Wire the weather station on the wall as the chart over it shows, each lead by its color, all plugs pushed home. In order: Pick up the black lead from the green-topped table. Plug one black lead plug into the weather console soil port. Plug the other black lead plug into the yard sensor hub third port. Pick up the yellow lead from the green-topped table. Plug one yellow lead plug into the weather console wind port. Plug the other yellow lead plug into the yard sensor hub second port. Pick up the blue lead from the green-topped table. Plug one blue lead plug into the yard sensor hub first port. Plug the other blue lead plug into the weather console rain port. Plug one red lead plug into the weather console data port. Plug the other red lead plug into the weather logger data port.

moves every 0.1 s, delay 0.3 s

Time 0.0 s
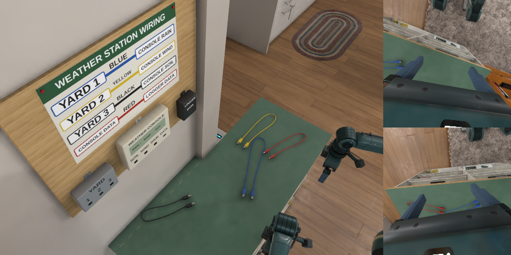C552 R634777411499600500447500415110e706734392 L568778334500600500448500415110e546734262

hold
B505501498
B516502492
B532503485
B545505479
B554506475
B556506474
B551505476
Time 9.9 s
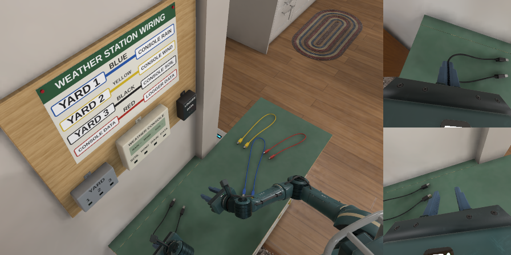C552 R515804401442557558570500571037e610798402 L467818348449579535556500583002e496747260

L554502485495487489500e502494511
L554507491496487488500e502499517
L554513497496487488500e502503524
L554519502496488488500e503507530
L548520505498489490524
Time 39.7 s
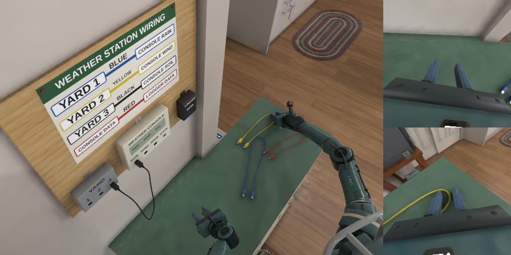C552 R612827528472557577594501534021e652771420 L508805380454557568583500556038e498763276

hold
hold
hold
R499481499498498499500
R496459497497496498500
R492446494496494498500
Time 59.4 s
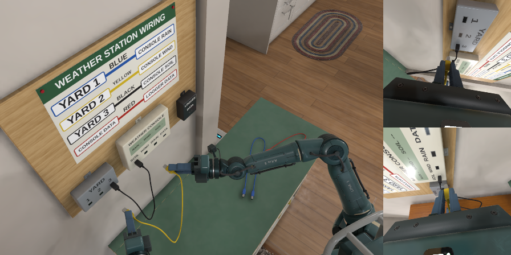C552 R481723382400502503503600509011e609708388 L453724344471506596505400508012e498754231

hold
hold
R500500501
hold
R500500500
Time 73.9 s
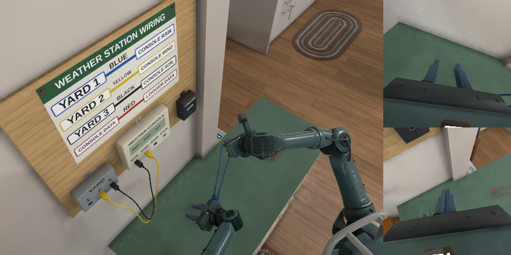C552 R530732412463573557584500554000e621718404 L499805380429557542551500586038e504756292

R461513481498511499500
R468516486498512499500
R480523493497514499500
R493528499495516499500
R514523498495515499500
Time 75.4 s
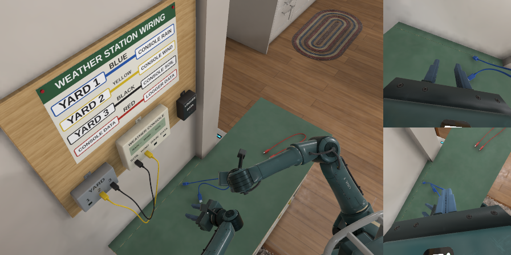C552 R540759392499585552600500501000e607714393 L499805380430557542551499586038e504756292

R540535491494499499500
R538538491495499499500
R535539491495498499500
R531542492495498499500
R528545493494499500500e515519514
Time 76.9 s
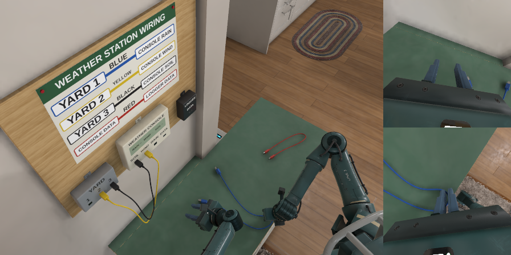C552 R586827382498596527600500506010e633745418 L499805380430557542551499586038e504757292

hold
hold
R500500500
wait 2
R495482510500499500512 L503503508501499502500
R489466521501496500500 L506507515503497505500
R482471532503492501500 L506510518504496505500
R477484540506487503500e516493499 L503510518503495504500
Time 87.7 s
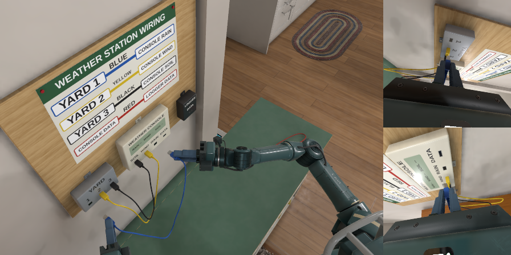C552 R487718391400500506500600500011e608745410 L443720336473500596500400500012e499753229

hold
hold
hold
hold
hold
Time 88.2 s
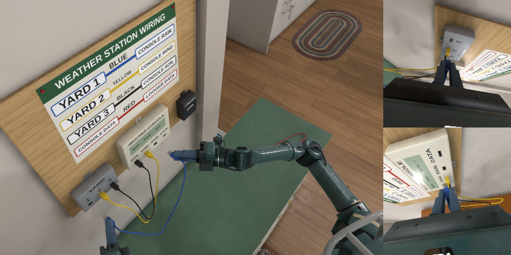C552 R487718391400500506500600500011e608745410 L443720336473500596500400500012e499753229

hold
R491500508 L490499507
R482501515 L480499514
R478502517 L476501518
R481501516e487493491 L479501515
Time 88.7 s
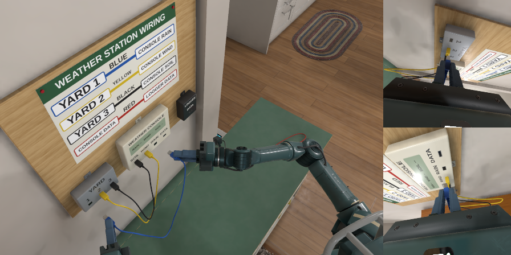C552 R487718391400501506500600500011e608745410 L443720336473500596500400500012e499753229

R489500509 L488499508
L496499503
R500500500
hold
hold
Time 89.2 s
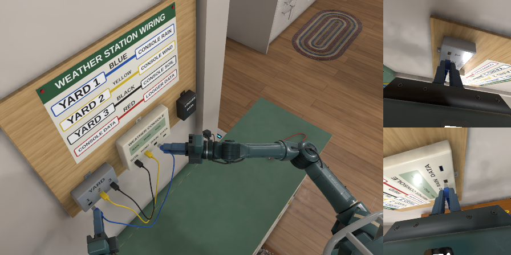C552 R477719399400500506500600500011e603743406 L433720343473500596500400500012e496753242

hold
R498500503 L498500502
R497500505 L496500504
R496500503 L496500505
R497500501 L497500503
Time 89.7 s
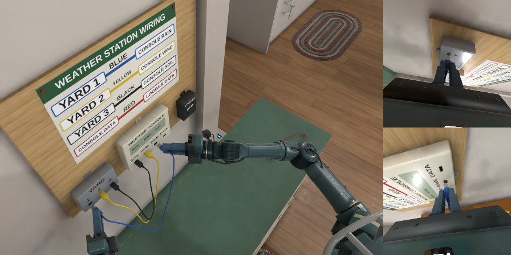C552 R477719399400500506500600500011e602743406 L433720343473500596500400500012e496753243

R497500500500501500500 L498500503
R497500501 L499500503
R497500501 L499500503
R497500502 L497500502
R496500504 L496500502
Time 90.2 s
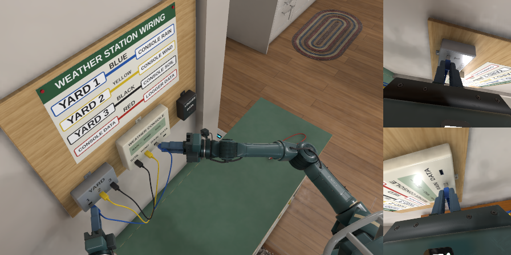C552 R476719400400500506500600500011e601743405 L431720345473500596500400500012e495752246

R496500505 L496500503
hold
L497501502
hold
hold
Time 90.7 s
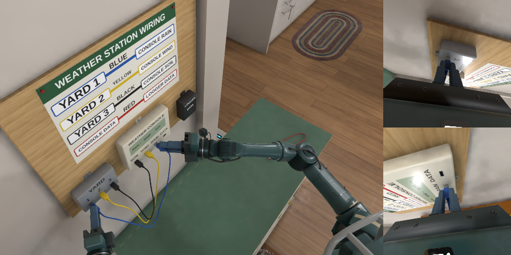C552 R474719401400501506501600500011e600742404 L430720346473500596500400500012e495752248

R497501505 L496502503
R495501509 L493503505
R493502511 L491504506
R492502512 L490505507
R492502512 L490505507
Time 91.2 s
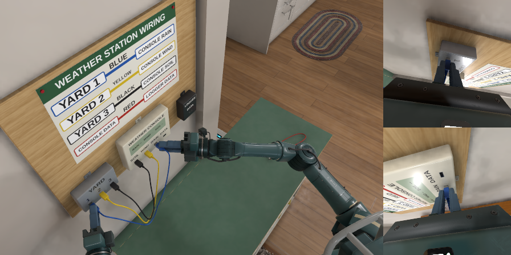C552 R474719401400500506500600500011e600742404 L429720347473500596500400500012e495752249

hold
hold
hold
hold
R499501504 L498503501
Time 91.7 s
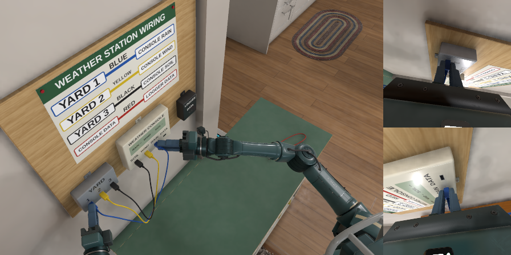C552 R473719402400500505500600500011e598742403 L428720348474499597500400500012e495752252

R502500500 L502501498
R503499499 L502500497
hold
L502500498
hold
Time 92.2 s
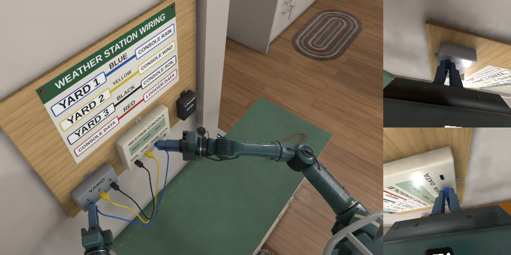C552 R473719402400500506500600500011e599742404 L428720348473499596500400499012e495752250

hold
hold
hold
hold
hold
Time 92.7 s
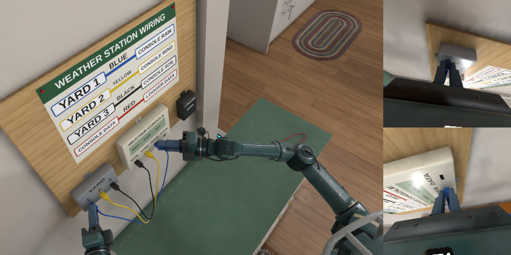C552 R473719402400500507500600500011e599742403 L428720348473500596500400500012e495752250

hold
hold
hold
hold
hold
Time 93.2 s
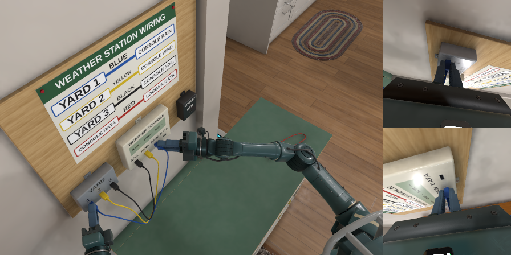C552 R473719402400500507500600500011e599742403 L428720348473500596500400500012e495752250

hold
hold
R503499499500500500511 L503500497499501499511
hold
L502500497500500500500
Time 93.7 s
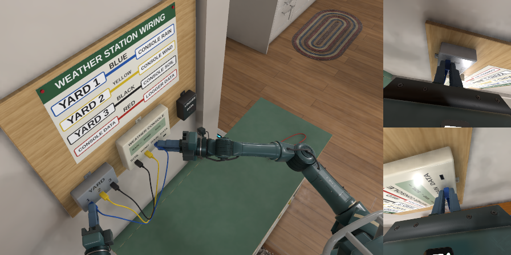C552 R473719402400500507500600500011e599742403 L428720348473500596500400500012e495752250

hold
hold
L500501500
hold
R504500500e506498503 L501500497
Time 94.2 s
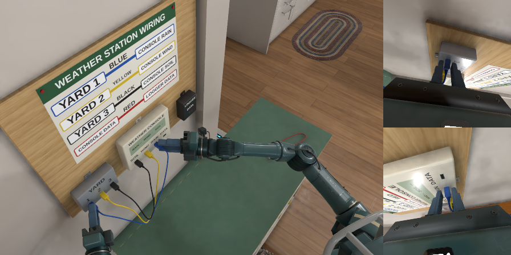C552 R474718402400500507500600500022e599742404 L429720347473500596500400500023e495752249

R509501500e509498506 L501500491
R519500500 L504500480
R530501498500500500515 L509500471500500500515
R536504493501499500500 L520505472498500500500
R536510487502498499500e530509517 L532513482496499500500
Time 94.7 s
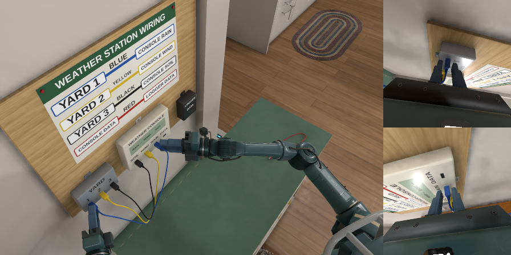C552 R475719402400500507500600500022e601742405 L429720345473500596500400500023e495752247

R527514487506496497500e527500512 L532518493492497499500
R518514490511494495500e519491506 L525518500487495498500
R512514494514493494500 L520519506483494498500
R510516497514493494500 L519520508483494498500
R511516498514494494500 L520521510483493498500
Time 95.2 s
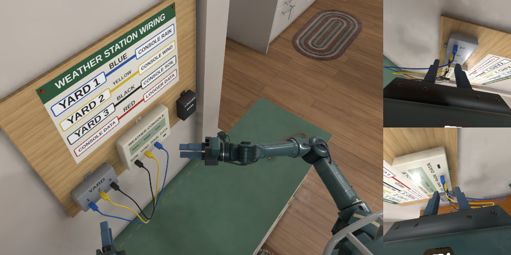C552 R492722398400502504502600504037e616745414 L441725334470506595499400506038e499753228

R511517499514494495500 L520523511483493498500
R511519500514493495500 L521524512483492498500
R511521501514493495500 L522525512483492498500e500482514
R513522502514494496500 L524526512483492499500
R514524502514493497500e514503504 L525527513484492499500
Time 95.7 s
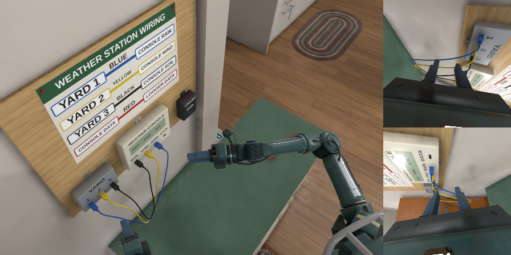C552 R499731396401512494510594532037e624740415 L452736339460536584493407536038e501745228

R515526504514493497500 L526529513484492499500
R516525504514493497500 L527529512484492499500
R517528504513493497500 L528530511483492499500
R518528505513493498500 L528532510483492499500
R519530506514493498500 L529533509484492500500
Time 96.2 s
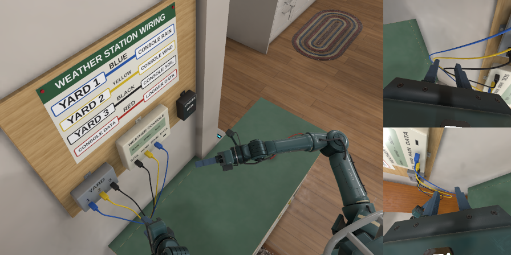C552 R506743397403522486511582556037e632741417 L465751345450560562484423561038e500736238

R520530506514492498500 L530534509484492500500
R520531506514492498500 L530535508484492500500e508491544
R521532506514492498500 L530535507484492500500
R522535506515491498500 L531536506483492500500
R521535507515490498500 L531538506483492501500
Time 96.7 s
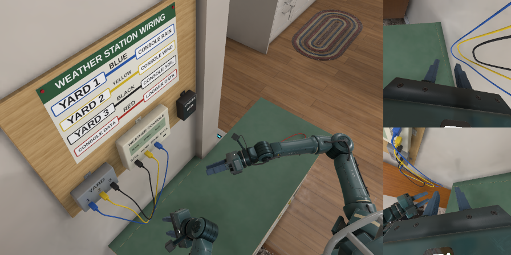C552 R516759400407530480505564576037e641750420 L481769351442575532472445579038e501730259

R521537507515490498500 L530539505484492501500
R521537507515490498500 L528539504485492501500
R521537507515490498500 L526539503485493501500
R521537507515490497500 L524538503486494501500
R520535507516490498500 L520535503487494502500
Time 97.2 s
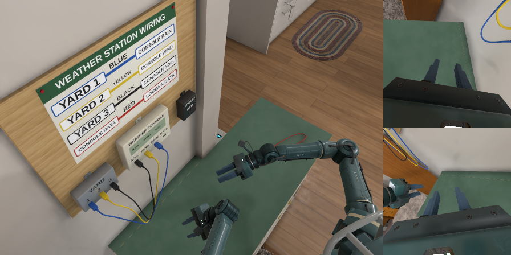C552 R528778404412540475493541591037e651761420 L498789354439579498459471587038e507731285

R520535506516490498500 L518534502488494502500
R521535506515490497500 L515532502489495502500e523518530
R520532505514491497500 L512529501489495501500e525513527
R514522503510494498500 L508518501493497501500
R505509501 L503507500
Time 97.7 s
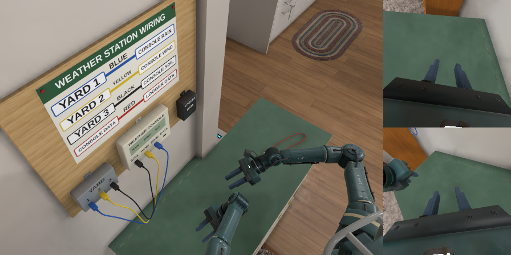C552 R539798407419551472476513596037e659767419 L510809355439573470449492586038e517744306

R500500500501499500500
hold
R500500500
hold
B499499500
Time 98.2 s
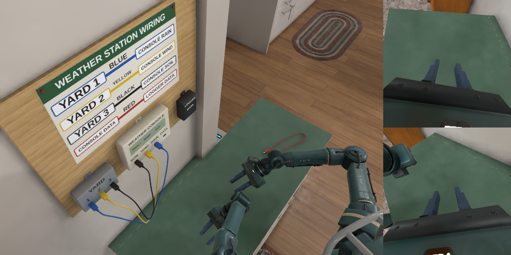C552 R545808409423557473467500594037e662768418 L513818356439568460445500584038e524748314

B499497500
B500494500
B500492500
B500489500
B500486500
B500484500
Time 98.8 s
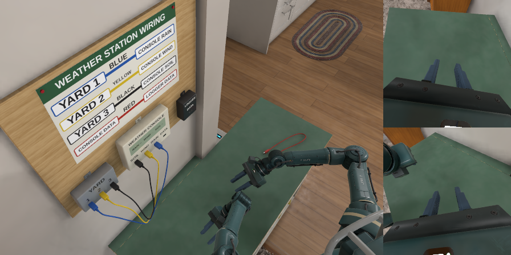C552 R546808410423557473467500594037e663768419 L515818356439568460445500584038e525748315

B500482500
B500480500
B500477500
B500475500
B500474500
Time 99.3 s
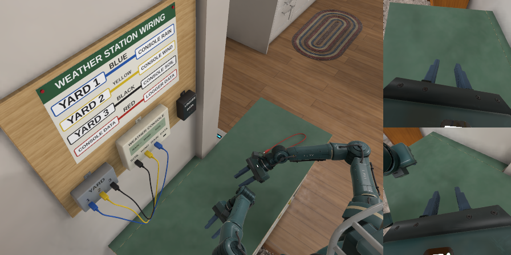C552 R551808416423557473467500594037e668768425 L519818363439568460445500584038e530748321

B500472500
B500470500
B500468500
B500467499
B500465499
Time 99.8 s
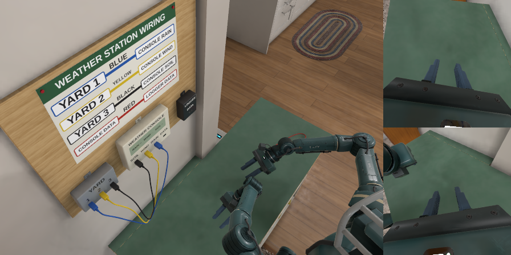C552 R559808426423557473467500594037e676768436 L528818373439568460445500584038e539748331

B500464500
B500463500
B500462500
B501462500
B501461500
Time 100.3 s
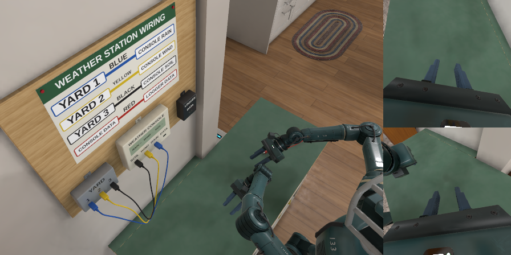C552 R571808441423557473467500594037e688768450 L540818388439568460445500584038e550748346

B500460500
B499460500
B500460500
B500460499
B500461499
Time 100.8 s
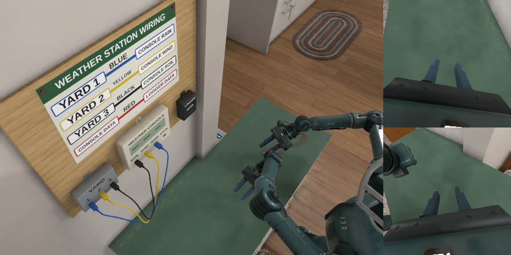C552 R584808458423557473467500594037e701768467 L553818405439568460445500584038e564748363

B500462500
B500462500
B500463500
B500464500
B500465500
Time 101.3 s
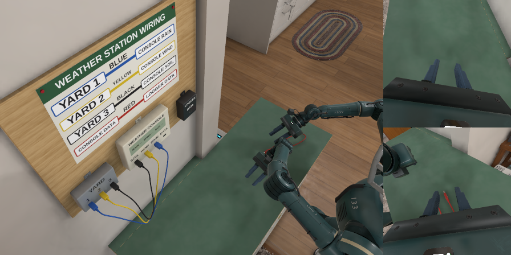C552 R599808475423557473467500594037e715768484 L567818422439568460445500584038e578748380

B500466500
B500467500
B500469500
B500470500
B500472500
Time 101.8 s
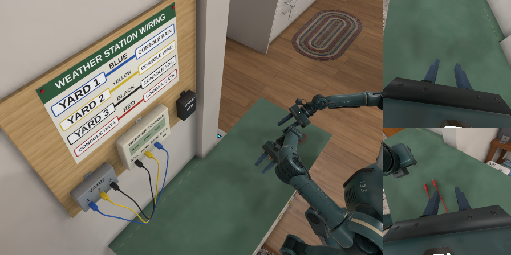C552 R611808490423557473467500594037e728768499 L580818437439568460445500584038e590748395

B500474499
B500476499
B500478500
B500481500
B500483500
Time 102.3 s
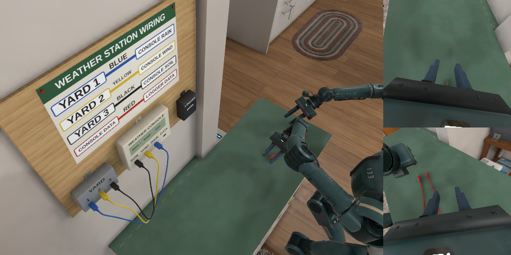C552 R621808503423557473467500594037e738768512 L590818450439568460446500584038e600748408

B500485500
B500487500
B500490500
B500493500
B500495500
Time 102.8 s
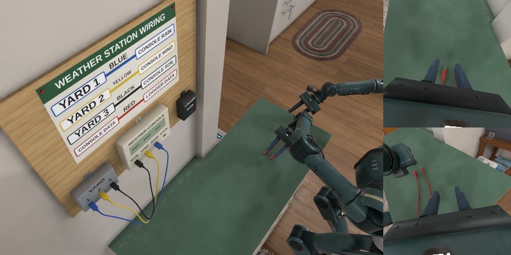C552 R628808511423557473467500595037e745768520 L596818458439568460446500584038e607748416

hold
hold
hold
L500511496500499500500
L500521493500498500500
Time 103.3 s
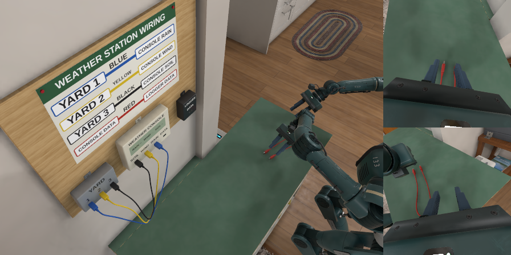C552 R630808514423557473467500595037e747768523 L599818461439568460446500584038e609748419

L500522495
L500517499
L501513500
L500510500
L500506500
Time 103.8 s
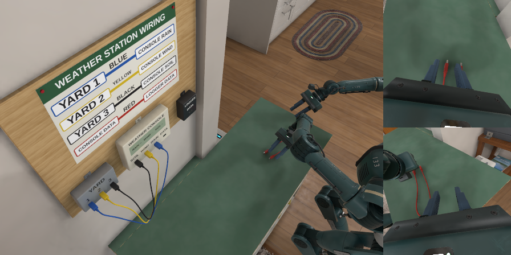C552 R630808514423557473467500595037e747768523 L598824459440568459444500583038e608752419

hold
hold
L500502500500500500462
hold
hold
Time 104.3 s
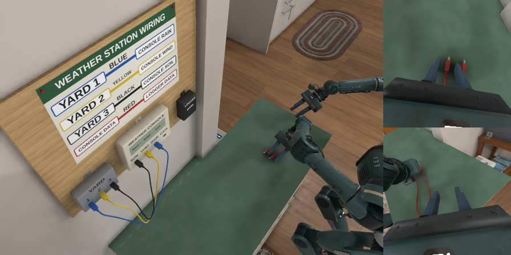C552 R630808513423557473467500595037e747768523 L599828459439568459444500583038e609754419

hold
hold
hold
hold
hold
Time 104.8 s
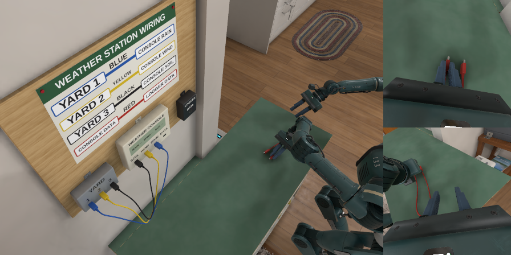C552 R630808514423557473467500595037e747768523 L599828459439568459444500583008e609754420

R495500495495503505500 L499497499
R491499489490506511500 L498492498
R490499487489507513500 L498488498
R491498486490507513500 L500488498
R492498484489507513500 L501487498500501499500
R492498483489508513500 L500486498500502498500
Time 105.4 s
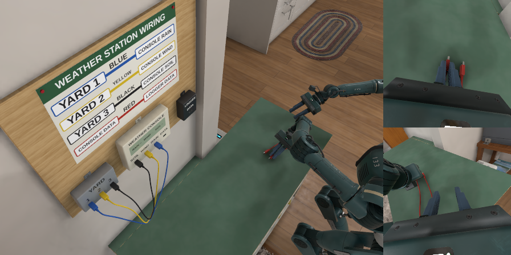C552 R628807510416546473473506596037e748770522 L598826458439568459444500583008e608753419

R492499480490509512500 L500484498500503496500
R493499476490510511500 L500481497500505495500
R493500473491511507500e487498504 L498480494500507495500
R493502471492512503500e479495506 L495479492500509494500
R492504471493512499500e473499505 L491479489501510493500
